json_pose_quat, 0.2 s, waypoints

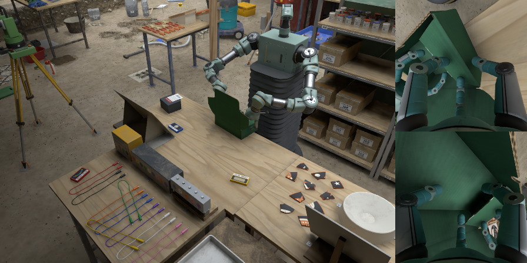R 494 -13 820, -1 51 -86, -3 86 51, 84, tips 0 -47 145, 45 25 146, -45 26 146. L 515 111 860, -1 -34 -94, 7 94 -34, 49, tips 0 32 147, 28 -18 146, -27 -17 146. Base. Camera 1852 1064 2030, -55 -58 -60, -70 71 -4
{"right": {"position": [0.494, -0.013, 0.820], "rotation": [0.002, 0.015, -0.964, -0.267], "gripper": 0.084, "thumb": [0.000, -0.047, 0.145], "index": [0.045, 0.025, 0.146], "middle": [-0.045, 0.026, 0.146]}, "left": {"position": [0.515, 0.111, 0.860], "rotation": [0.001, -0.035, -0.984, 0.173], "gripper": 0.049, "thumb": [0.000, 0.032, 0.147], "index": [0.028, -0.018, 0.146], "middle": [-0.027, -0.017, 0.146]}, "base": [0.000, 0.000, 0.000]}

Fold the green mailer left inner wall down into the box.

{"right": {"position": [0.493, -0.016, 0.802], "rotation": [0.005, 0.016, -0.962, -0.273], "gripper": 0.108, "thumb": [0.000, -0.083, 0.141], "index": [0.045, 0.026, 0.146]}, "left": {"position": [0.516, 0.111, 0.844], "rotation": [0.004, -0.035, -0.994, 0.106], "gripper": 0.050, "thumb": [0.000, 0.032, 0.146], "index": [0.028, -0.018, 0.147], "middle": [-0.028, -0.017, 0.147]}}
